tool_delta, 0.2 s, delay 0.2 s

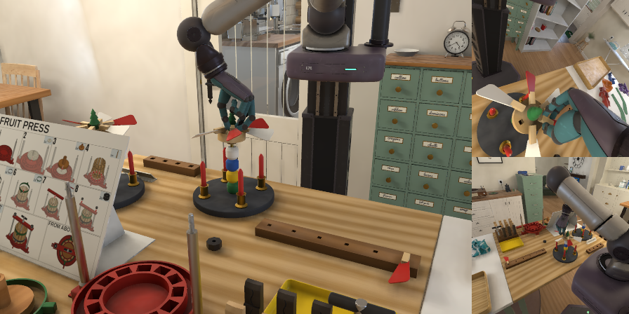R -14 318 1028, -14 99 -2, 99 14 -1, 9, tips 15 33 123, 25 55 126, 6 59 124, -10 43 56, -22 42 51. Base. Camera 537, -1 36 93, 100 3 0

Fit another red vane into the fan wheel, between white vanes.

R499499510500501507491t502508498i498494498m500497498r500499499l500500500
